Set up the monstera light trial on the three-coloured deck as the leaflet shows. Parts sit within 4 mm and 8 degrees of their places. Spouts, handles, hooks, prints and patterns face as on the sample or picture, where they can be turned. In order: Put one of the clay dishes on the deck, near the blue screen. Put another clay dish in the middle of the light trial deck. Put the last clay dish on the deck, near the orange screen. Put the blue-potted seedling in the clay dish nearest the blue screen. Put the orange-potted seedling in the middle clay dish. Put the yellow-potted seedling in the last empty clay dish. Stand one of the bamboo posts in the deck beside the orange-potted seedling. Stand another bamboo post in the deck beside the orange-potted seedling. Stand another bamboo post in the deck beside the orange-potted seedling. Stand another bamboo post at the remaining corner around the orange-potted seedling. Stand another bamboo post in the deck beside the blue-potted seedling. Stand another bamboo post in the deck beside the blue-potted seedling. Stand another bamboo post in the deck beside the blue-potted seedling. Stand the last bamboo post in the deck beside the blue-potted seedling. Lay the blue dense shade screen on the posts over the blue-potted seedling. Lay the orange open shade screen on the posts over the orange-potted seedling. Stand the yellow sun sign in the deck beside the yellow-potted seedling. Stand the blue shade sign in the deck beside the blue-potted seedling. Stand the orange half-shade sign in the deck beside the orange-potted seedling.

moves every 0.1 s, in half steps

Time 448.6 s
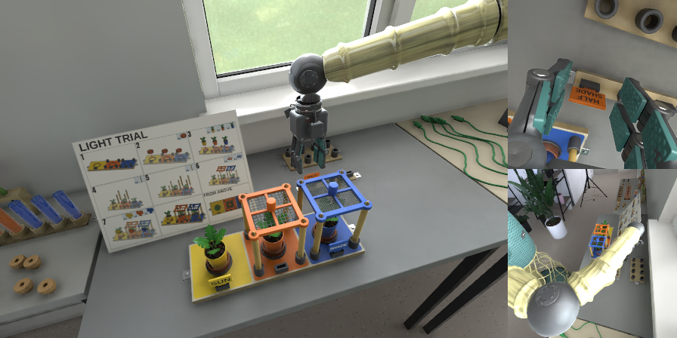C541 R529610379503599486597500524052e641522366

R501526494e498516501
R501518497e498516501
hold
hold
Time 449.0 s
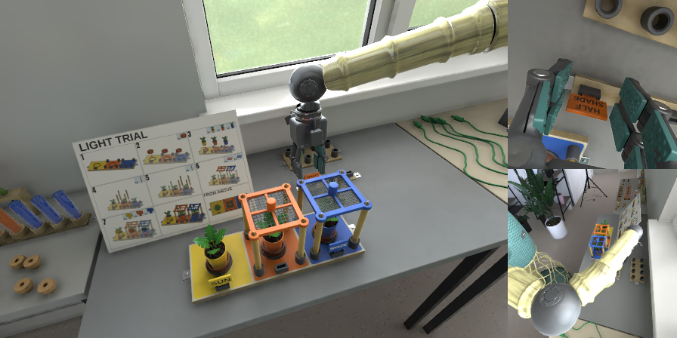C541 R529614379503599486597500524052e641524366

R501496497
R501498497500500500489
hold
hold
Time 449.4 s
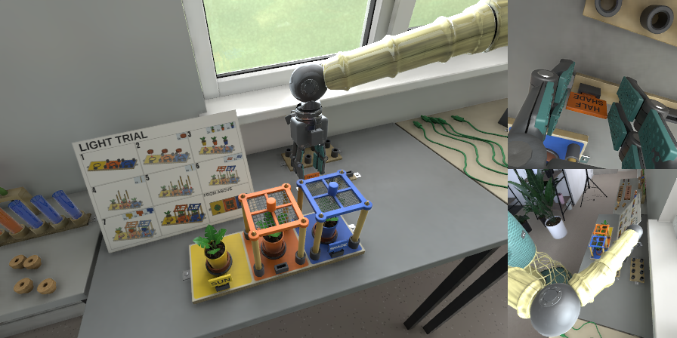C541 R529614379503599486597500524043e641524366

hold
R499496498
R500484500
R500468500
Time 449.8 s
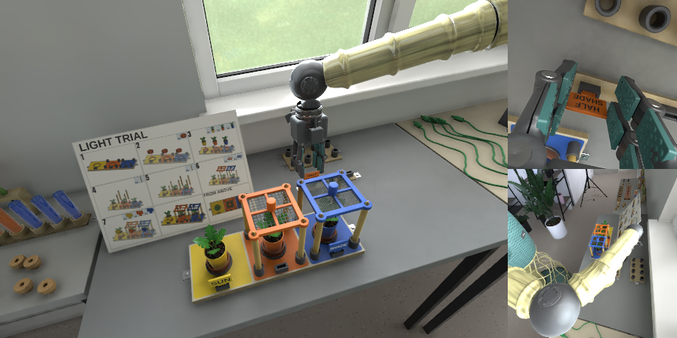C541 R529611379503599486597500524043e642523366

R498444497
R497426492e511468498
R495410484e512462497
R494404473e505462497
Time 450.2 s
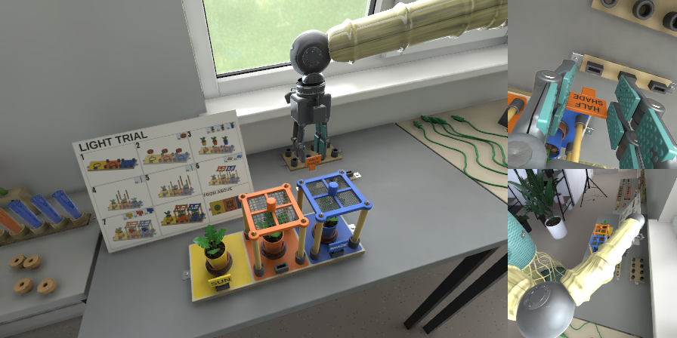C541 R528594376503599486597501524043e644516366

R491408461
R489422450500504500500
R489438450502530496500
R488452453506556494500e496464493
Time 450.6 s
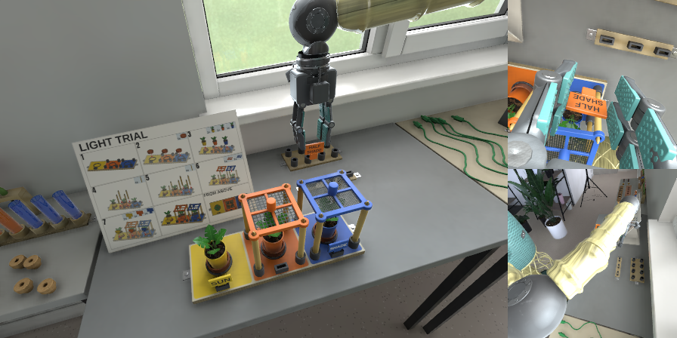C541 R527579366503599488600498509043e644507365

R487464451507570493500e496468493
R487470448507574493500e490464492
R486472447508574494500e489460491
R487476444508574494500e489462491
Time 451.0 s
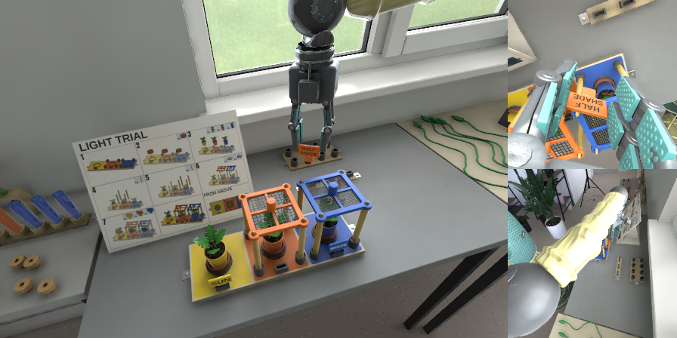C541 R524572355502600493589495455043e642499363

R487480444507574496500e486464490
R487484444506574498500e482462488
R487488441506574498500e482464488
R486486439506574498500e480464487
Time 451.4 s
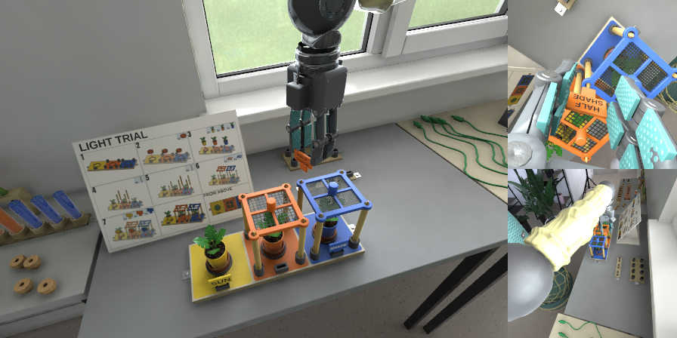C541 R521569343501600497552497415043e639491360

R487490441507574500500e476462485
R486490442506574501500e475460483
R485490441506574501500e473460482
R486492439507576503500e470460479
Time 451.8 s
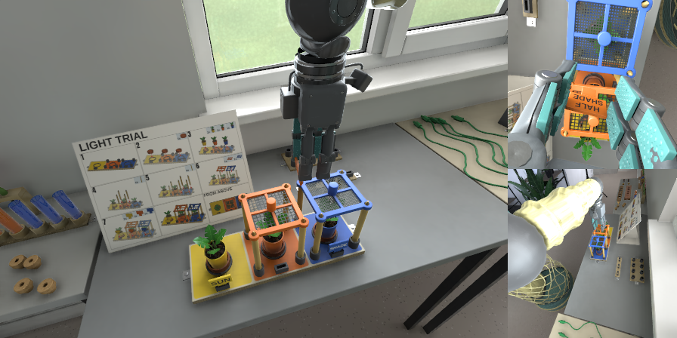C541 R519567331500600501506501400043e633482356

R486494439505574504500e470460479
R486494439503574505500e467458476
R485498441504574507500e462458472
R485502441504574507500e460460472
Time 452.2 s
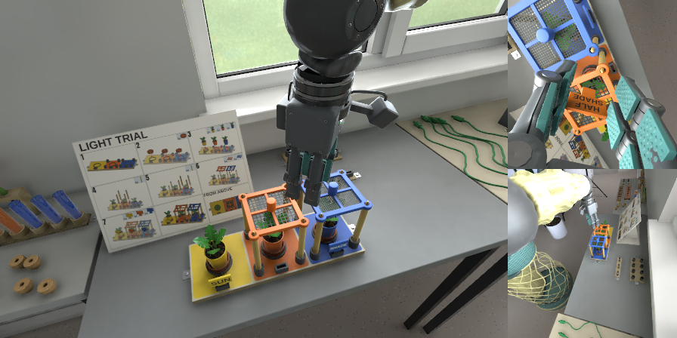C541 R515567317498600507446505416043e626473351

R483508442504574507500e457462471
R482516444506574508500e450466468
R481524450504574509500e450470468
R483534456504570509500e449476469
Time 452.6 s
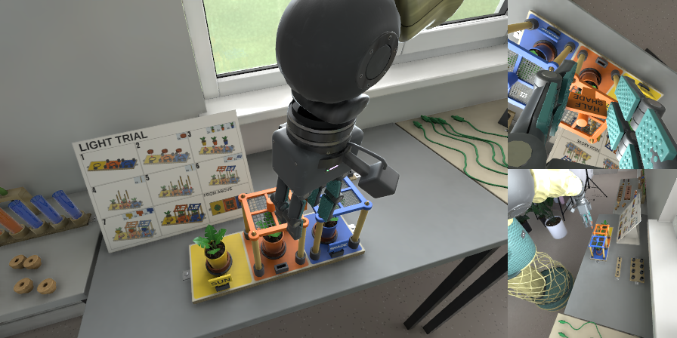C541 R512571305497599511409502458043e615465344

R481552464503550508500e445496479
R480570473501528504500e443518490
R481588489499512503500e444538499
R483598504e451550506
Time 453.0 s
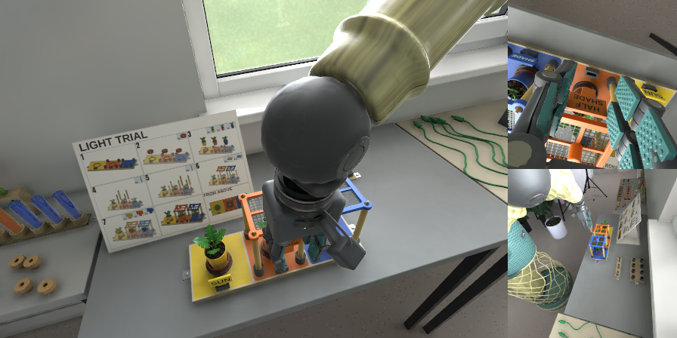C541 R508588301497599513403500476043e603468341

R487598516e460556512
R489588524e467554512
R494566521e481540510
R496540512e490526507
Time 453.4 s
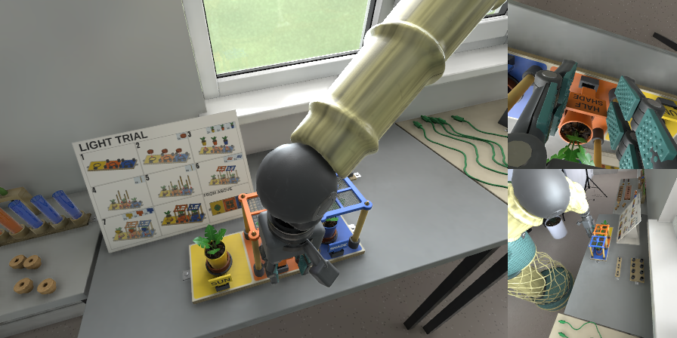C541 R506605305497599513403500476043e595478343

R499516506
hold
hold
hold
R499508503
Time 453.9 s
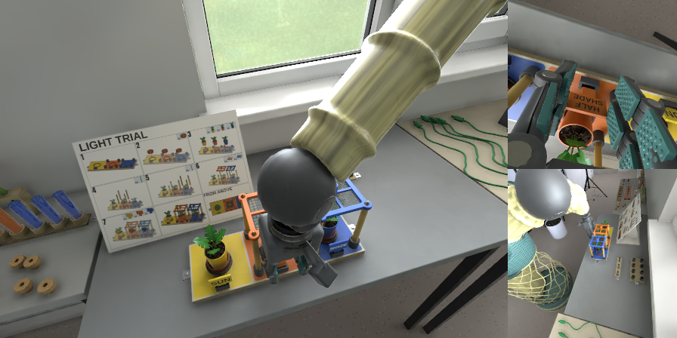C541 R505606306497599513403500476043e595480344

R498514504
R499516503
R498512501
R500506500
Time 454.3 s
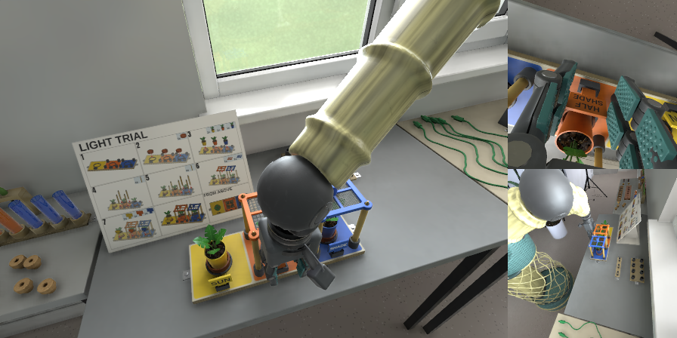C541 R505609306497599513403500476043e594481344

R500502500
hold
hold
R499506498
R499512498
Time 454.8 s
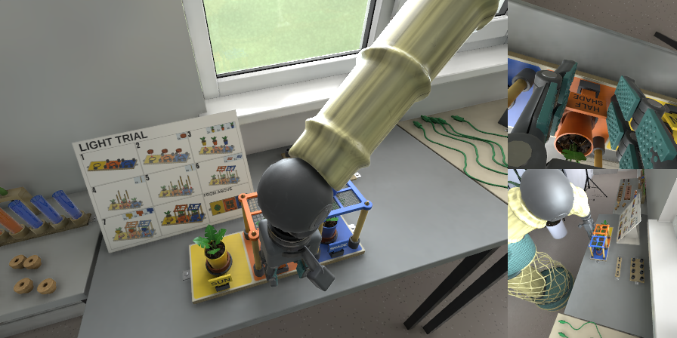C541 R505611306497599513403500476043e593482344

R500514500
R500512500e498512504
hold
hold
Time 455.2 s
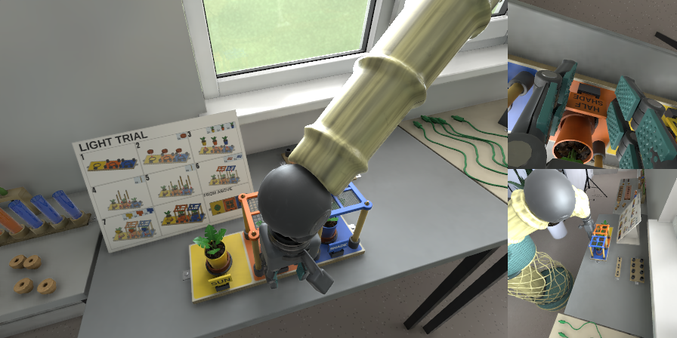C541 R505612306497599513403500476043e593483344

hold
hold
R500502500500500500505
hold
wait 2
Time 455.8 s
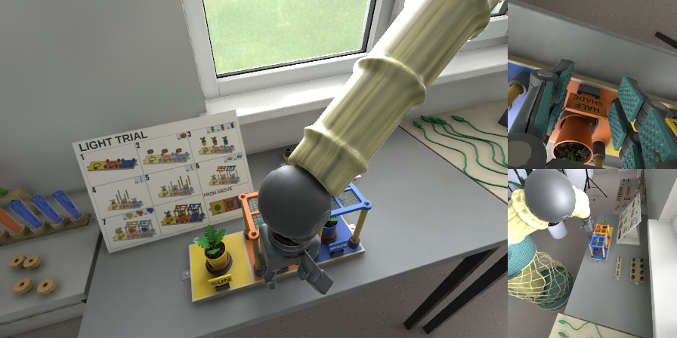C541 R505613306497599513403500476048e592484344

R501492497
R499480496
R504466481
R510454457e505468489
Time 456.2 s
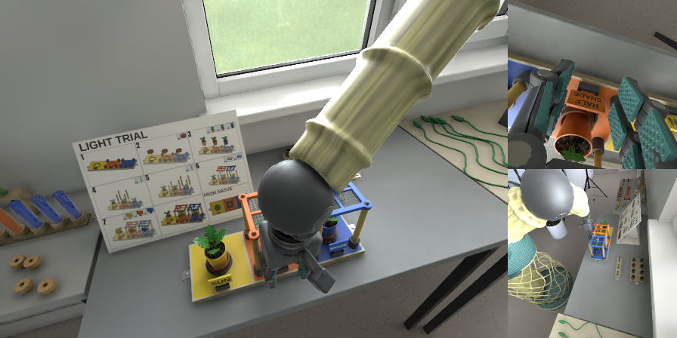C541 R505610305497599513403500476048e593481343

R514450441e502466484
R514452438e497464481
R512462449e498470482
R508474466
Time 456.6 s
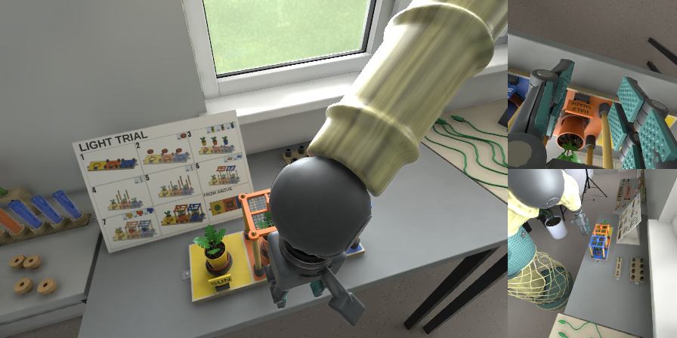C541 R509599292496599513403500476048e593473339

R504486481
hold
hold
hold
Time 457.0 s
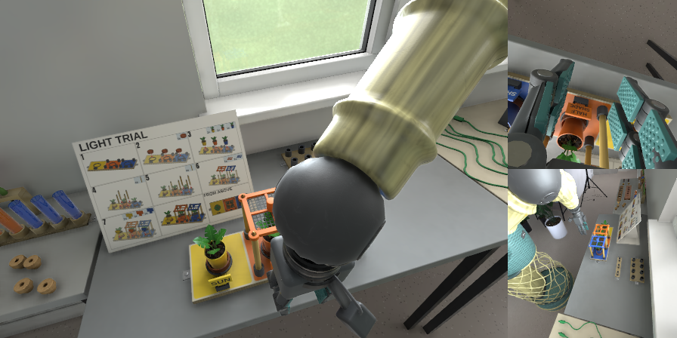C541 R509597290497599513403500476048e593472338

hold
hold
hold
hold
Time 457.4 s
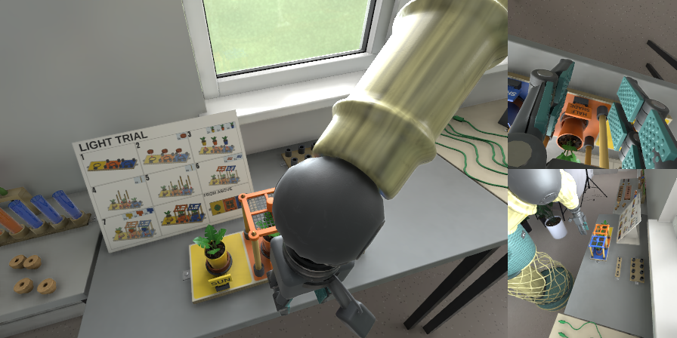C541 R509597290497599513403500476048e593472338

hold
hold
hold
hold
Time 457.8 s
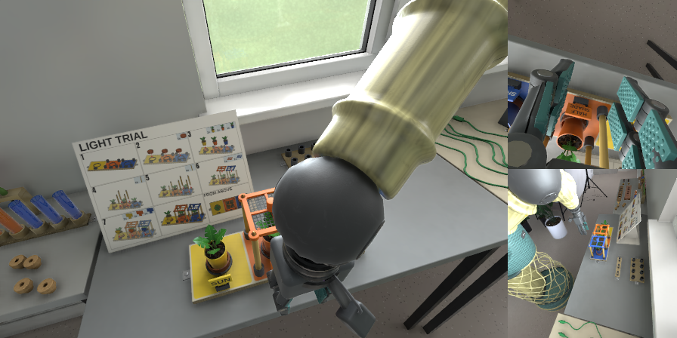C541 R509597290497599513403500476048e593472338

done
